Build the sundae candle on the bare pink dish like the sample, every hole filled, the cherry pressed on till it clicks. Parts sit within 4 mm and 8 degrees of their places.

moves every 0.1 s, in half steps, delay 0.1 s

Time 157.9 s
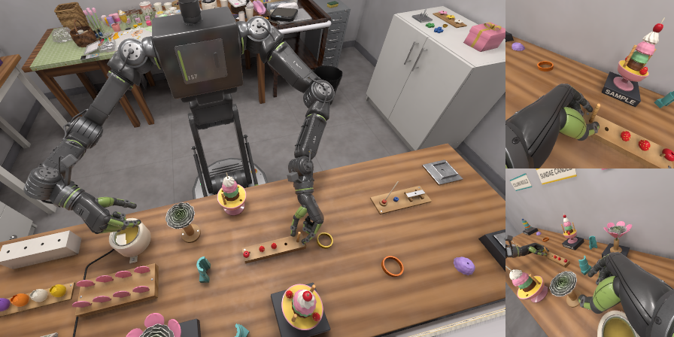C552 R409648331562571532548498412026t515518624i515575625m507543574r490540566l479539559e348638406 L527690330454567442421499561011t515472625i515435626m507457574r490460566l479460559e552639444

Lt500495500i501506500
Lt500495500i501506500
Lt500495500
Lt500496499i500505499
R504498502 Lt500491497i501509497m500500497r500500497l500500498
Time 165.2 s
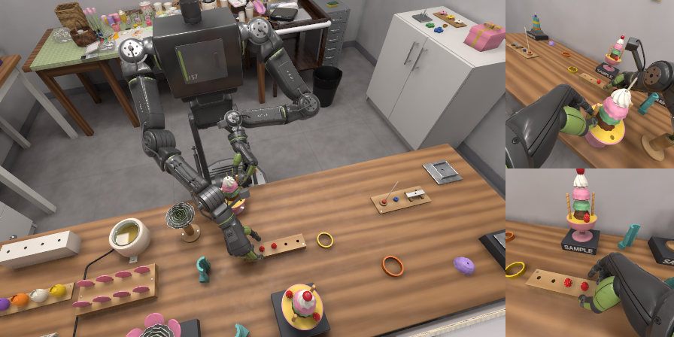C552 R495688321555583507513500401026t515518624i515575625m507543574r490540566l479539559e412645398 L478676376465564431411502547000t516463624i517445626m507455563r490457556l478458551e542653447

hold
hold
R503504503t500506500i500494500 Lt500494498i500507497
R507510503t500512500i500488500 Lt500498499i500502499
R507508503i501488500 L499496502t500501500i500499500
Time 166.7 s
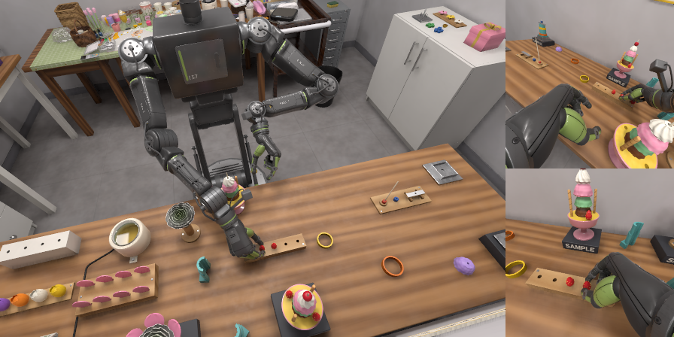C552 R496690321555583507513500401005t515532624i516560625m507543570r490540562l479540556e414645398 L502672380465567434412501547026t515482624i515425626m506457573r490460563l478460556e560642459

R497466503m500500497r500500497l500500498 L584508465505502498500r500500502l500500502e532460532
R489448506500502500500 L563510449506502496500r500500502e514476504
R480438511500504500500m500500497r500501497l500501498 L540514437e497492479
R458428520500510500500 L517514418503500497500l501500501e480502452
R437428533501518498500 L498516407506502496500
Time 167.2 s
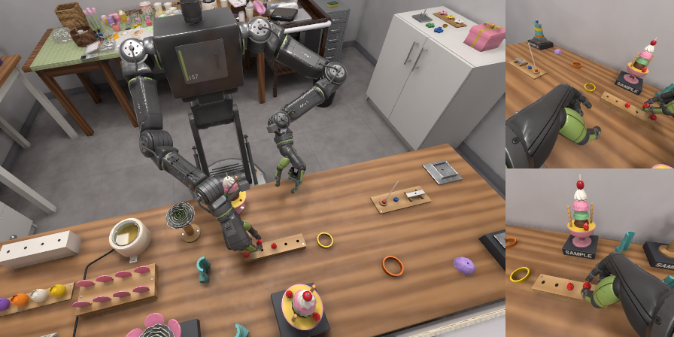C552 R494678322555583505510500401005t515532624i516560625m507543566r490540558l479540553e409645397 L520676366465570438413500549026t515482624i515425626m506456574r490460566l478460558e567634464

R420436541501524498500m500501498r500501499l500501498e422526507 L480516403506502496500
R413444546500526500500e425522510 L470516405506502496500
R410450554500528500500 L466520406
R413458561500528500500t502512496m500501499r499501499 L466524410503500499500
R419472573502528501500 L469530427
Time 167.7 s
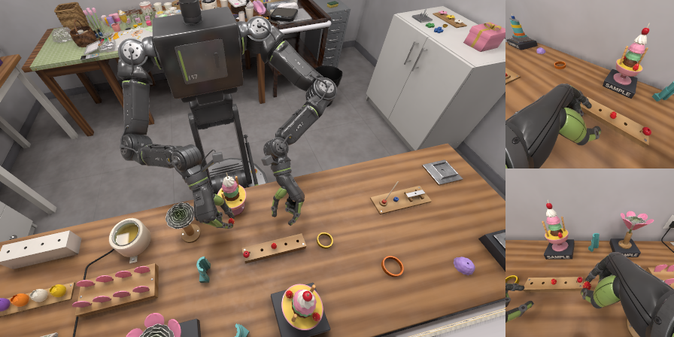C552 R472663334555583491486499401005t515532624i516560625m507545563r490542557l478542551e389652400 L514682340466574443414499551026t515482624i515425626m506456574r490460566l479460559e555637445

R427482583502528501500 L473530444e445508451
R439496595502528501500 L480530462
R451508603502530501500e477534540 L485526476
R467520608500528500500e491536544 L491516491
R478528606500526500500e503538547
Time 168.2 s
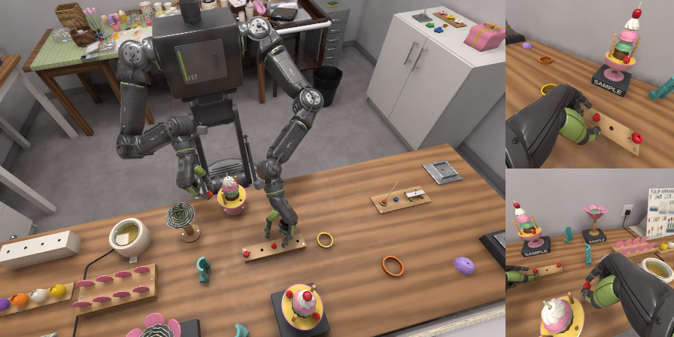C552 R455661358551583477460499408006t515532624i516560625m507545563r490542556l478542551e378661410 L508690328466575443414499551026t515482624i515425626m506456574r490460566l479460559e541639434

R492534591502520501500e511534544
R501536571502514501500e512528536
R511536538502508501500e513518524 L500498500
R518530515
R514516502
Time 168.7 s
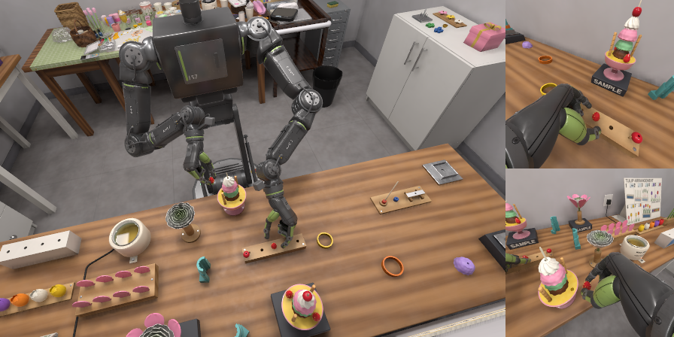C552 R454669375548583470448500415006t515532624i516560625m507545563r490542556l478542551e379669420 L508690328466575443414499550026t515482624i515425626m506456574r490460566l479460559e541640433

hold
hold
hold
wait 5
R512498492499500502500
R527498484500500504500
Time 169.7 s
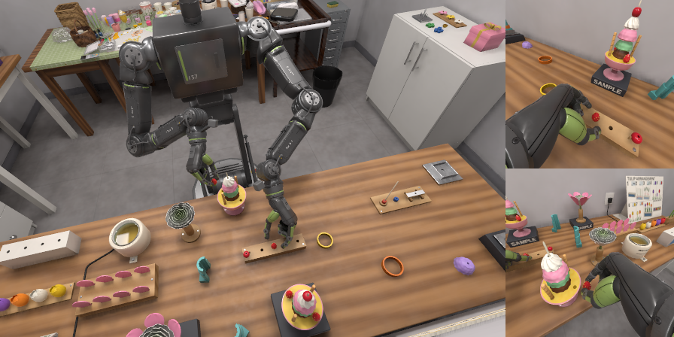C552 R456672375548583471448500415006t515532624i516560625m507545563r490542556l478542551e380670421 L508690328466575443414499550026t515482624i515425626m506456574r490460566l479460559e540640433

R532500482
R526504486501500503500
R517506492
R505508498
R499508502
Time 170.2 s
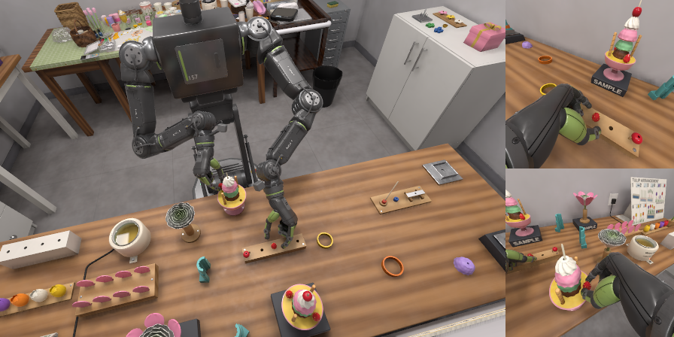C552 R462673371545584471448499415006t515532624i516560625m507545563r490542556l478542551e387669418 L509690328466575443414499550026t515482624i515425626m506456574r490460566l479460559e540640433

R499512502
R499514502
R499514502
R499508502
hold
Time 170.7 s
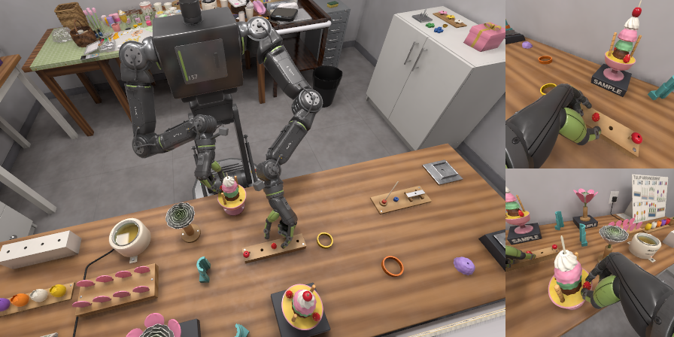C552 R462676371545584471448499415006t515532624i516560625m507545563r490542556l478542551e386670420 L509690328466575443414499550026t515482624i515425626m506456574r490460566l479460559e541640433

hold
hold
Rt501506498i501493498 L496504494t500489500i500512500
Rt499500500i500499500 L494508489
R497496501t500498500i500502500 L494508489t500489500i500513500
R497494501t500496500i500504500 Lt500491500
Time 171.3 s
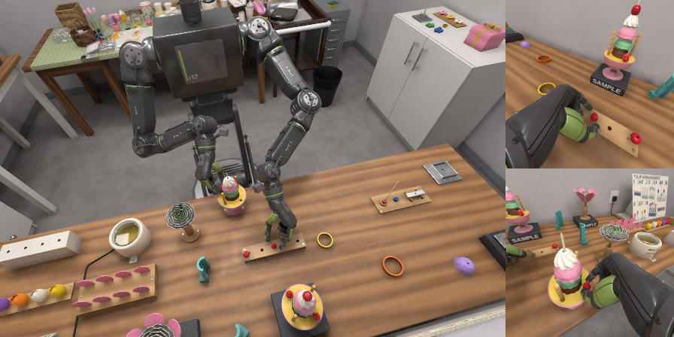C552 R462677371545584471448499415007t515531624i516560625m507545563r490542556l478542551e386670420 L508691326466575443414499550015t515474624i515433626m506456574r490460566l479460559e539640432

R493482506t500493500i499509500m500500502r500499502l500499501 L498500499t500498500i500506499
R484468510m500498506r501497503l501497503e494492489 L499498502i500502499
R477454512498500495500t500497501m500499504r500499506l501498505e486490487 Lt500498499i501506498
R472444509495498491500m499500506r500499504 Lt501492497i502510497m500500497r500500497l500500498
R470432498493496486500m499500503r500500503l500500502 Lt501487496i502513496
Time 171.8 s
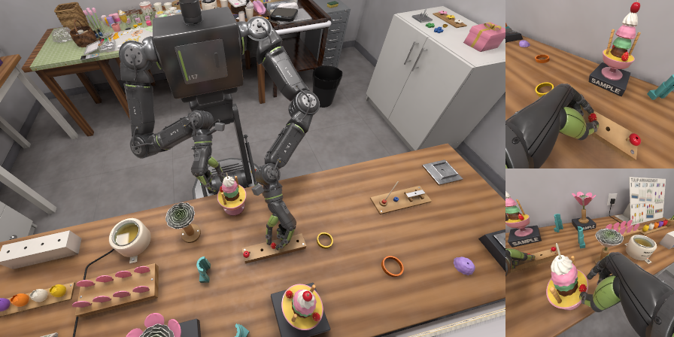C552 R460672372546584471448499415017t515524624i515569626m507544566r490540559l478540553e384669418 L508692325466575443414499551007t515470624i515439625m506456574r490460566l479460559e538640432

R473426483491494485500r500500502l500501503 Lm500500497r500500497l501500497
R478434470491494485500m500500502r500500502 Lm500500497r500500497
R479450464493496486500m500500502r500500502e472482485 L499496502i502512496m500500497l501499498
R480474467494498489500m500500502r500500502l500500501e465488495 L499484502m500500497r500500497l500500498
R476494470493498490500m500500502r500500502e460494506 L499468502t502487497i502513496m500500497r500500497l500500498
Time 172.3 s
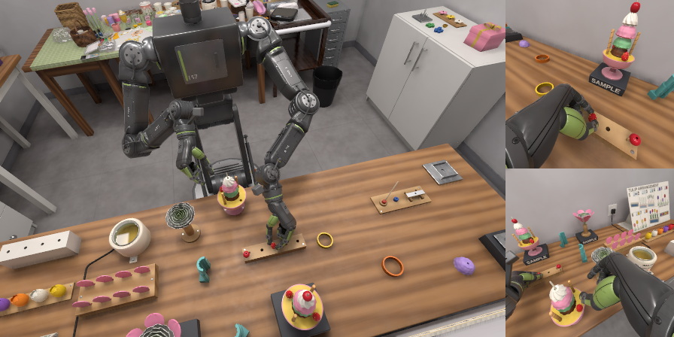C552 R453654367558575468451500413018t515524625i515571626m506544571r490540564l478540558e378665415 L508692325466575443414499550005t515469624i516441625m506456569r490460562l479460556e538640432

R478510475496498494500m500500502l500499501 L498454504500504500500t502487496m500500497l500500498
R480514480m500500502 L498446504500510500500m500500497r500499497l500499498
R490510489m500500502 L499444502498520499500m500500497l500499498
R497502497498500499500l501500501 L500448504498528499500
L498452505500532500500m500499498r499499499l500499499e534460507
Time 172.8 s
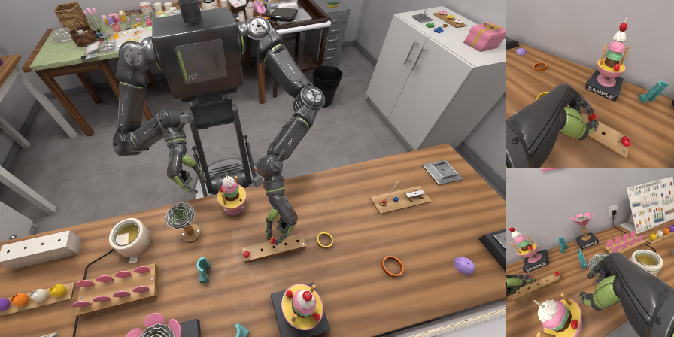C552 R448656360562571466452500412018t515524625i515571626m506543574r490540566l478539559e370664417 L507681325462575445418500557005t515468624i516441625m506456565r491459558l479459552e543636432

L495454506500536500500
L492452507500538500500
L489454510500536500500r500499499
L485454513500536500500
L482460516500536500500
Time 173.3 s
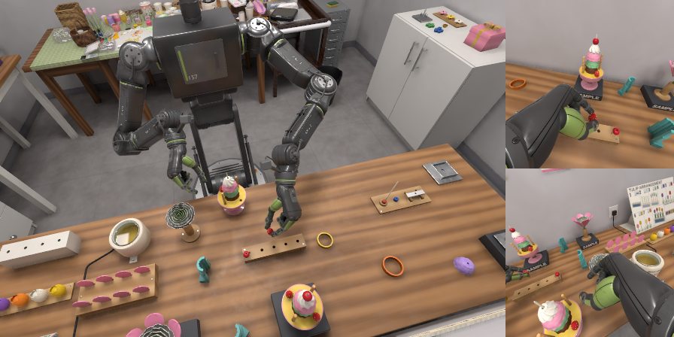C552 R449655360562571466453499412018t515524625i515571626m506543574r490540566l479539560e370665418 L505669327446575461440499580005t515468624i516441625m506455563r490458557l478458551e551625434

L480462520500538500500
L477466522500538500500
L477472527500536500500e508474501
L475480530500536500500
L477488536500536500500
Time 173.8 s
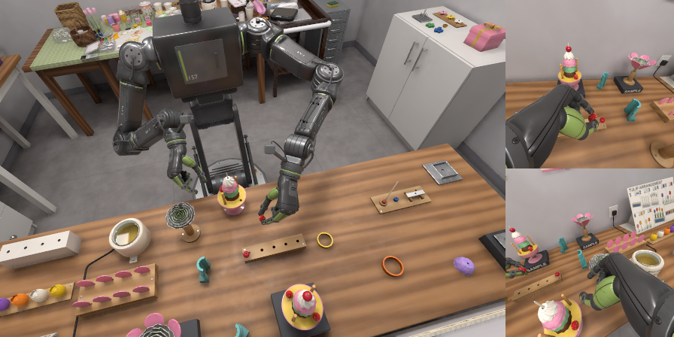C552 R449655360562571466453499412018t515524625i515571626m506543574r490540566l479539560e370665418 L499660333436575481471499596005t515468624i516441625m506455563r490458556l478458551e555616435

L482498540500538500500
L488510541500538500500
L492516538500538500500
L491522535500538500500
L489526534498538499500
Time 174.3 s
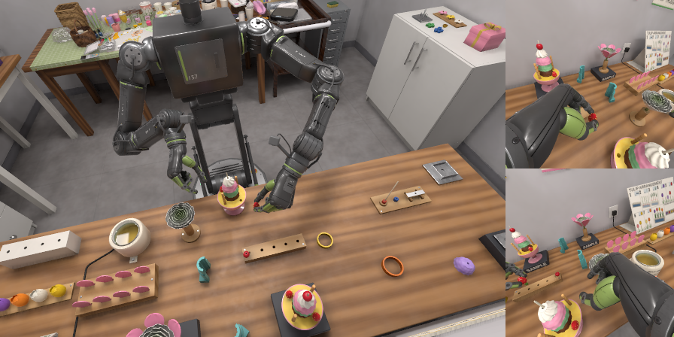C552 R449655360562571466453499412018t515524625i515571626m506543574r490540566l479539560e370665418 L495661343433574504505499600005t515468624i516441625m506455563r490458556l478458551e555621437

L487528534498538499500
L485528533500536500500
L482528529500532500500
L477528527500528500500e478512486
L476526524500518500500
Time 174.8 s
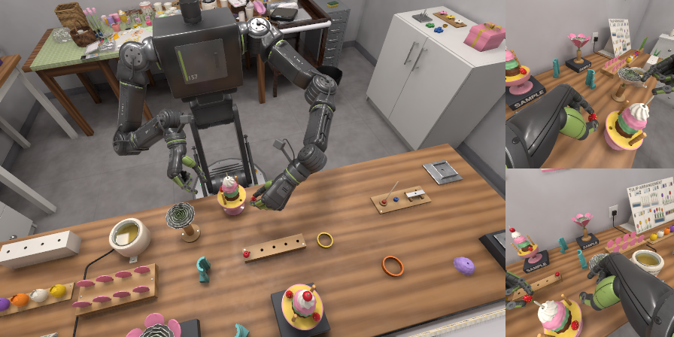C552 R449655360562571466452499412018t515524625i515571626m506543574r490540566l479539560e370665418 L492668352437574524535499594005t515468624i516441625m506455563r490458556l478458551e551628435

L476522520500510500500
L484514515
hold
hold
hold
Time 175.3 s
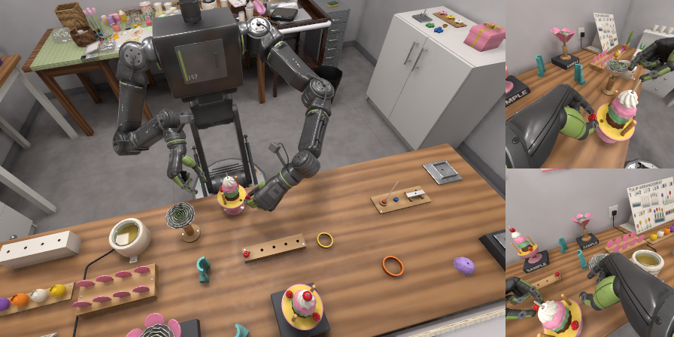C552 R449655360562571466453499412018t515524625i515571626m506543574r490540566l479539560e370664418 L487673357440574532546499589005t515468624i516441625m506455563r490458556l478458551e549630435

hold
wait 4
L485498509
L471500515
L468502518
L473502516502500501500
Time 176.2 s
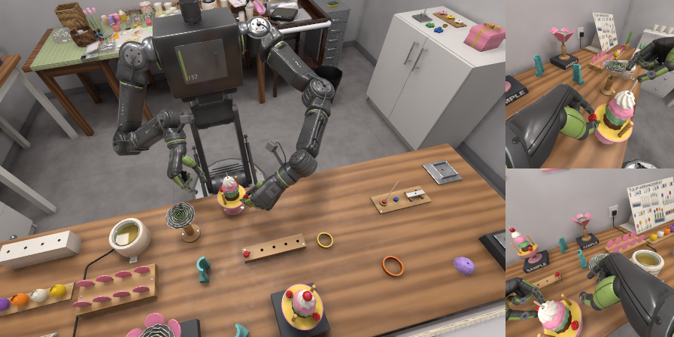C552 R449656360562571466452499412018t515524625i515571626m506543574r490540566l479539560e370664418 L485674358441574532546499589005t515468624i516441625m506455563r490458556l478458551e549631435

L484506510
L491508505
L497510501
L499510502
L499512502
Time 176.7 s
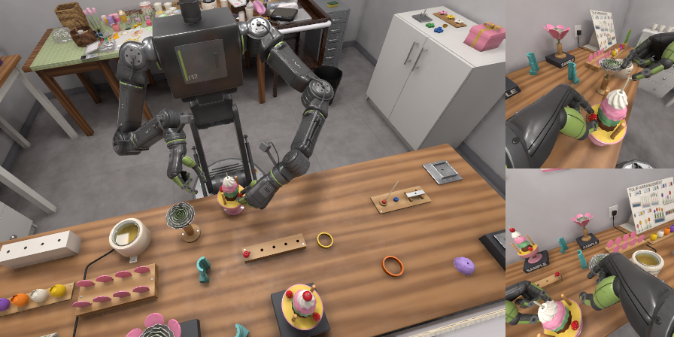C552 R449656360562571466452499412018t515524625i515571626m506543574r490540566l479539560e370664418 L481676360440573532546498589005t515468624i516441625m506455563r490458556l478458551e549632436

L499514502
hold
L499500502
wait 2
Lt501494498i501506498
Lt501500500i500501500
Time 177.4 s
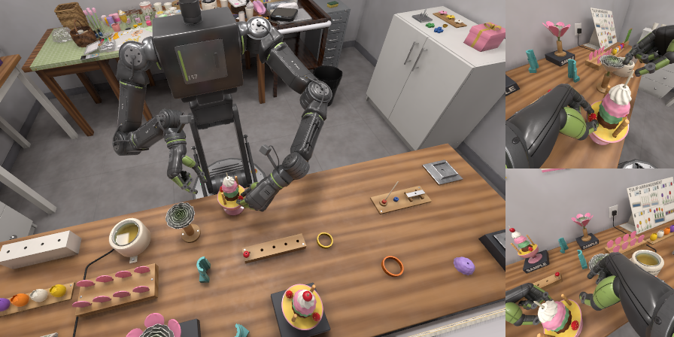C552 R449655360562571466453499412018t515524625i515571626m506543574r490540566l479539560e370664418 L481679360440573532546498589005t515468624i516441625m506455563r490458556l478458551e548634436

Lt500502500i500498500
Lt500504500i500496500
Lt499510500i499487499m500500502r500501502l500501501
Lt500515500i499483499m500501506r500503503l500502504
Lt500510500i499487500m500501504r500502506l500501503
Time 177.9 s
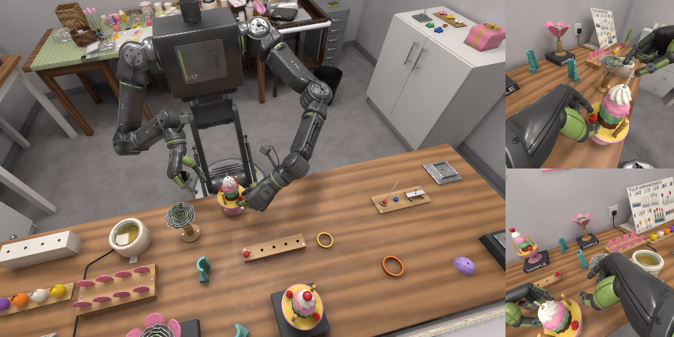C552 R449655360562571466453499412018t515524625i515571626m506543574r490540566l479539560e370664418 L481679360440573532546498589017t515476624i515433625m506455564r490458557l478459552e548634436

Lm500501508r500501504l501501505
Lr500500503l501501504
Lm500500505r500500502l501501504
Lr500500502l500500502
Lm500500501r500500502l500500502
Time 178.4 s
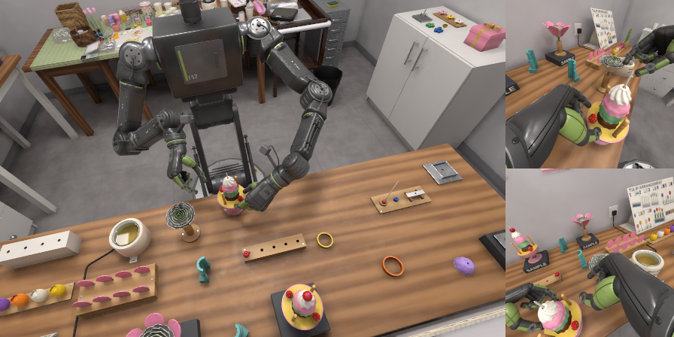C552 R449655360562571466452499412018t515524625i515571626m506543574r490540566l479539560e370664418 L481679360440573532546498589029t515484624i515423625m506456573r490460563l479461558e548634436

L504488500r500500502l500500501
L516476494r500500502
L529462485500496500500
L538454480500490500500
L542452471500482500500e514470498
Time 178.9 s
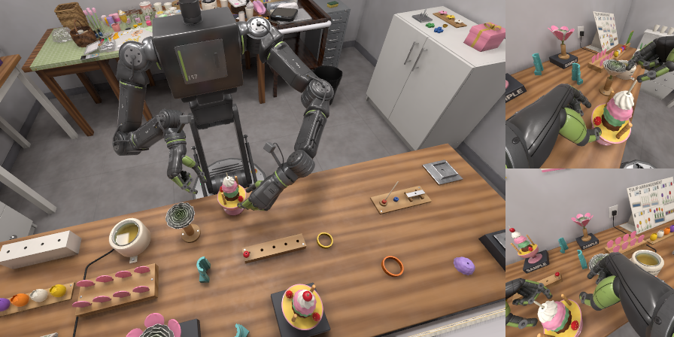C552 R449655360562571466452499412018t515524625i515571626m506543574r490540566l479539560e370664418 L485673357439573531544498590029t515484624i515423625m506456574r490460566l479461560e549632435

L542456462499474502500e513470499
L534468449499468502500
L526484437499466502500
L518506431499464502500
L511524432499464502500
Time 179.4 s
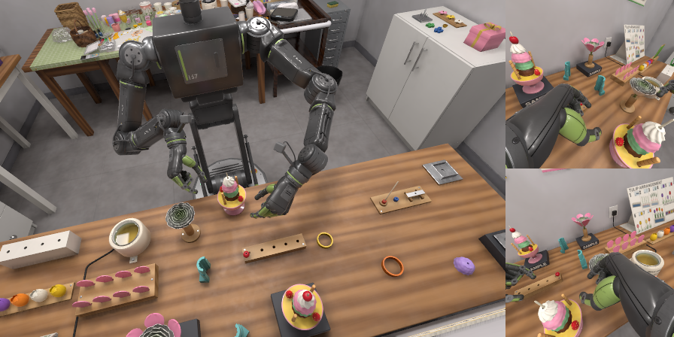C552 R449655360562571466452499412018t515524625i515571626m506543574r490540566l479539560e369664418 L494666343432573513519499598029t515484624i515423625m506456574r490460566l479461560e550626434

L504540438499464502500
L500552443499462502500
R498498504 L496558450499464502500
L491556456499468502500
L483552466499474502500e456514476
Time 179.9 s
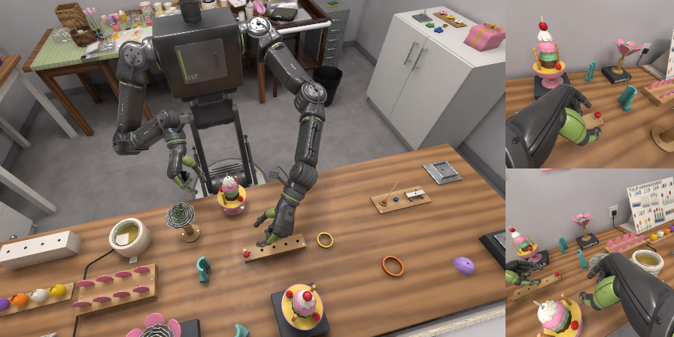C552 R448656360562571466452499412018t515524625i515571626m506543574r490540566l479539560e369664418 L495677327430571493489499599029t515484624i515423625m506456574r490460566l479461560e541630429

L475550473499482502500
L473542481500490500500
L472534489
L478518495
L488508501
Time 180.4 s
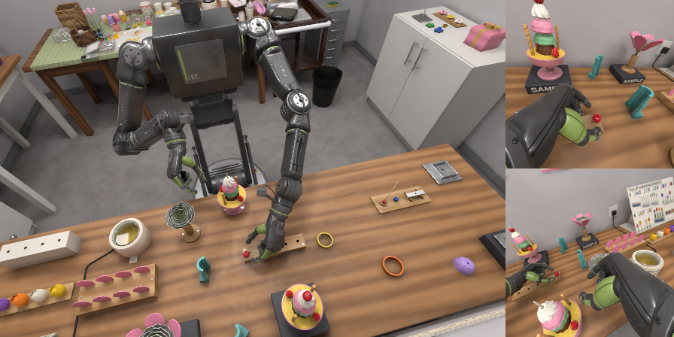C552 R448656360562571466452499412018t515524625i515571626m506543574r490540566l479539560e369664418 L488690319431571483475499597029t515484624i515423625m506456574r490460566l479461560e529634424

hold
hold
hold
hold
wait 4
L502496505
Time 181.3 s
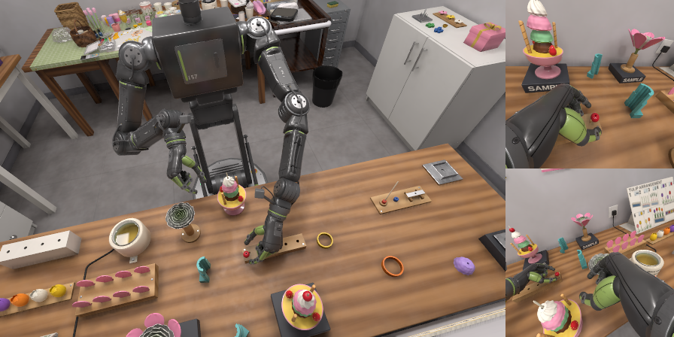C552 R448656360562571466452499412018t515524625i515571626m506543574r490540566l479539560e369664418 L488690319432571483475499597029t515484624i515423625m506456574r490460566l479461560e528635423

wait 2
L498496504
hold
Lt500495501i500506500
L492502499t500488501i500512500
L486508496i500513500
